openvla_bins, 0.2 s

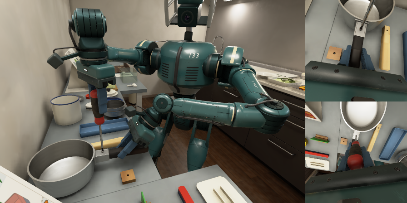R -149 14 462, -3 91 41, -72 -30 62, 29. L -103 163 546, -66 75 9, -33 -40 86, 27. Base. Camera 1280, 3 -91 -40

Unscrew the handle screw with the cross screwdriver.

128 123 126 128 133 131 3 128 128 128 128 128 128 0 128 128 128
